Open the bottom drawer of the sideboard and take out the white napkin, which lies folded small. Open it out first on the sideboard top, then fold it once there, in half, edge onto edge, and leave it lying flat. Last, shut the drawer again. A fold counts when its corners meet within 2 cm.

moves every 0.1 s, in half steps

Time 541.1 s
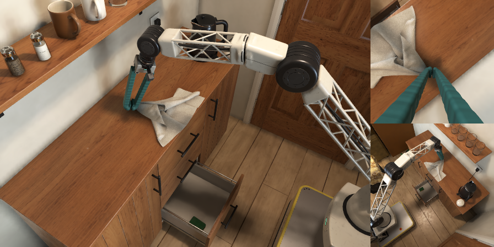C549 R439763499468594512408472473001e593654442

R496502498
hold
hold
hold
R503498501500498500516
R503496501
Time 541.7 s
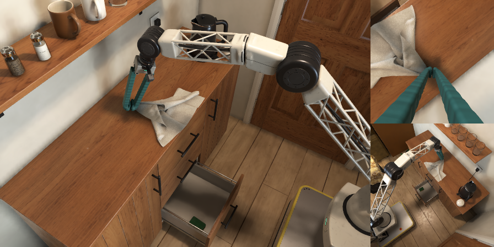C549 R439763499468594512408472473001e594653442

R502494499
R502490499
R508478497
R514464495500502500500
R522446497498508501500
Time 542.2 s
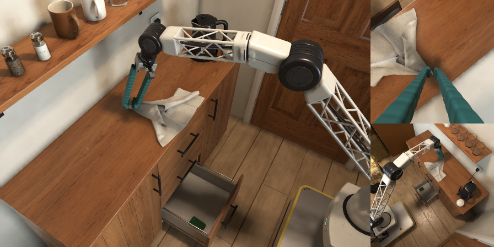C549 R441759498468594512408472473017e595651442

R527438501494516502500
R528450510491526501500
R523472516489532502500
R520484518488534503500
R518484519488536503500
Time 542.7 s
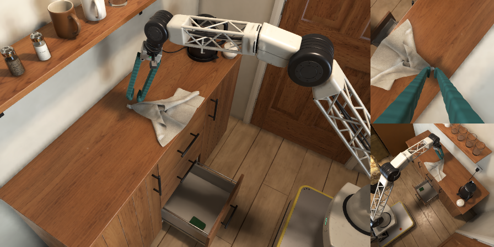C549 R447748501468594512405468497017e601646442

R518488519488536503500
R517486518489536502500
R520484518489536502500
R518488516489536502500
R520484518491536504500
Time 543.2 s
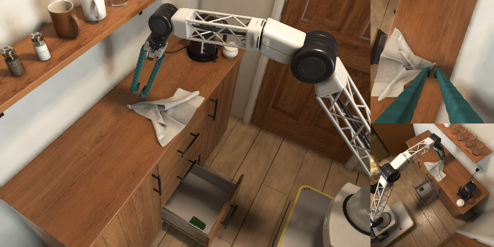C549 R452745506469594513411467532017e604644444

R517484518489534505500
R518484519488534503500
R519486521489536502500
R517486518491536504500
R518484516491536504500
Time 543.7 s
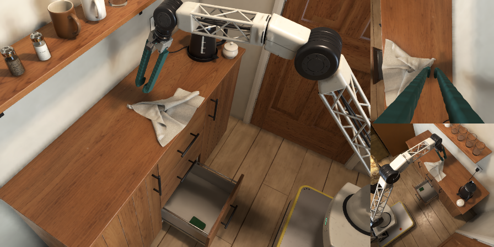C549 R457741511470594513428468562017e607642445

R520486518489536502500
R517488518488536503500
R518486519489536505500
R520484518491536504500
R520486518489534502500
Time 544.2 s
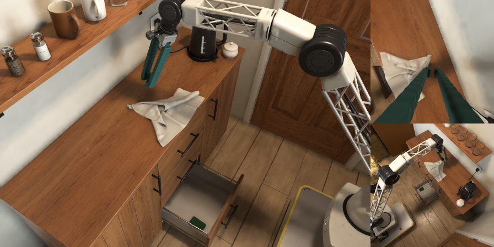C549 R461737515470594514452473583017e610640447

R517486518489534502500
R518484519491536504500
R518484516491536504500
R520484518491536504500
R517486518491536504500
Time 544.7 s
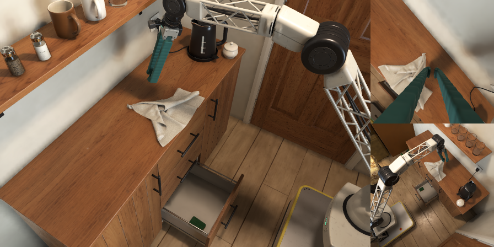C549 R467733520471595514485481597017e612639449

R517486518491536504500
R518486519489536505500
R518484519489536505500
R518486519491536504500
R518488516491534504500
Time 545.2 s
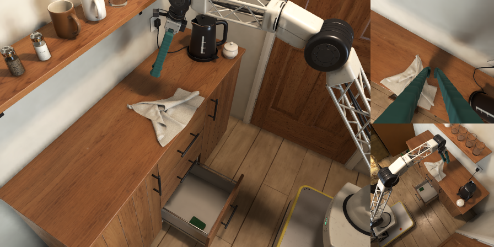C549 R471729525472595515519491598017e614638450

R518486516491534504500
R517484518491534504500
R516488516492532503500
R513492513494524502500
R507492507496516501500
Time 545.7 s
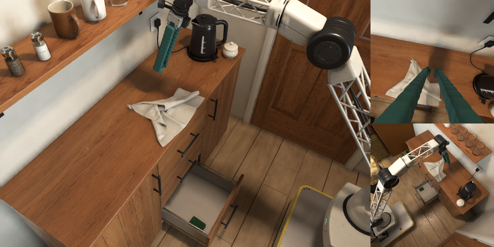C549 R475726529473595515546499589017e616637452

R503496505498508501500
hold
R502498499500500500500
hold
R500500500
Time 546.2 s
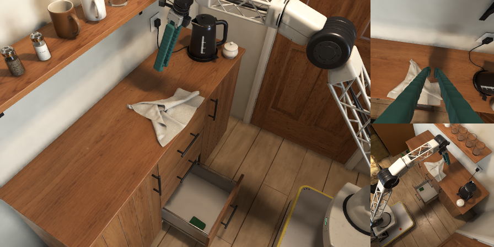C549 R476725530473595515549500587017e616637452

R507504500499502498500
R519514499496506498500
R537526497492514496500
R555538496490520492500
R570550496488524489500
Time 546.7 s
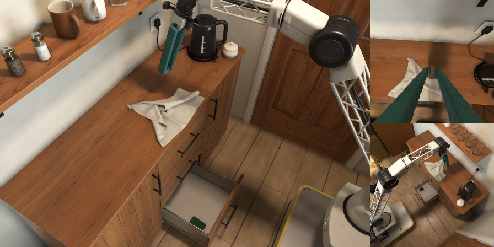C549 R483731529477597513557503582017e619636453

R582554495485528486500
R584558496485530486500
R586560495487530485500
R585558493486530483500
R583558494488532482500
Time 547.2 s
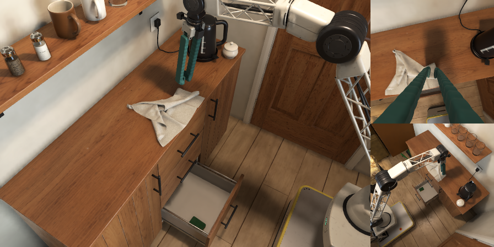C549 R505746528491599505577504563017e624633455

R573560497490528485500
R555564496492520488500
R533566499494512492500
R513562498
R504546499
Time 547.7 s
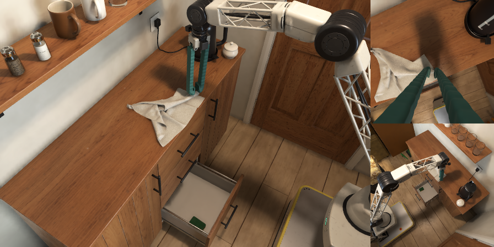C549 R517763527499600500587501550017e624634458

R500532500
R500516500
R500506500
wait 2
R500500500500500500492
R500500500500500500492
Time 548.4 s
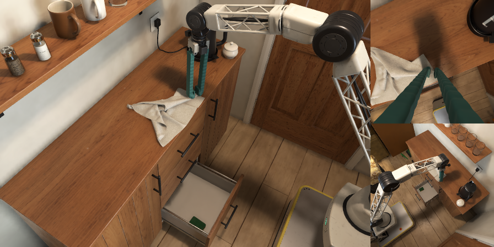C549 R518767527500600500587500550017e623635459

R500500500500500500492
hold
R500500500500500500493
hold
hold
hold
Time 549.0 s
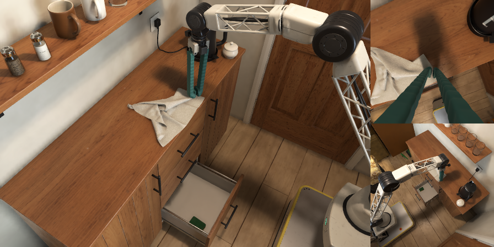C549 R518767527500600500587500550005e623635459

hold
R500500500500500500495
hold
hold
hold
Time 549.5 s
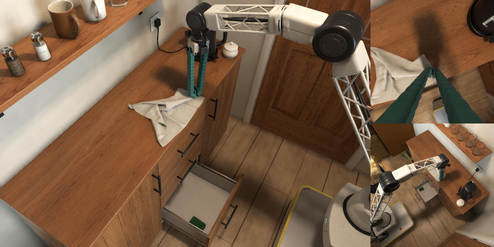C549 R517768527500600500587500550001e623635459

hold
hold
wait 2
R497488502
R493476504500498500500
R489460505
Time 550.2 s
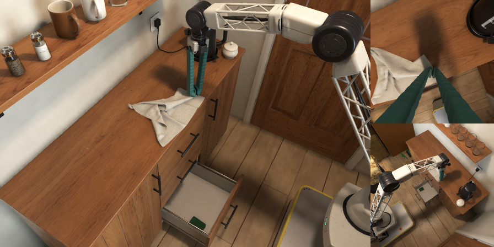C549 R517765528500600500586500550001e623636459

R487450506500496500500
R486448507502496499500
R487458506500496500500
R492478503
hold
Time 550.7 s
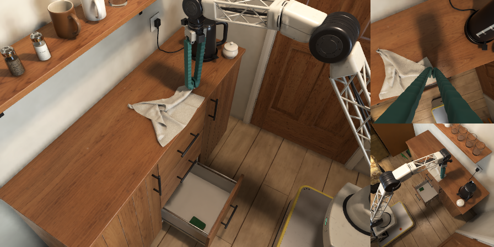C549 R514754529500600500585500553001e621637460

R500500500
hold
hold
hold
R489490505502498499500
R477478513503494501500
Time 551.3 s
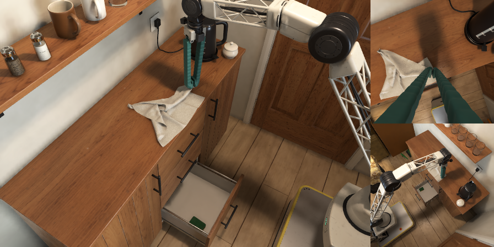C549 R512753530500600500584500554001e621638460

R463466520504488502500
R449456528506482505500
R433450536507480507500
R423454543510478510500
R413468547512476514500
